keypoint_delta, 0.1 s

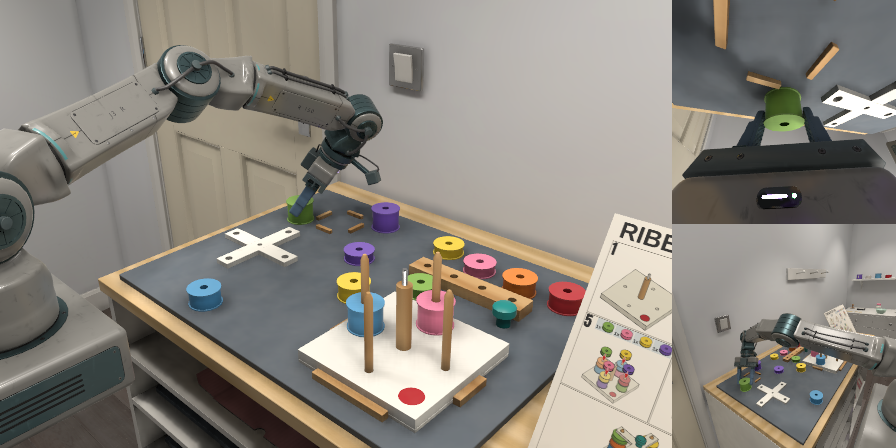R -87 550 1256, -55 83 13, -25 -1 -97, 53. Base. Camera 597, -1 43 90, 100 3 0

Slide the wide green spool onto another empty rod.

R501492497499500491503500510 B500500500
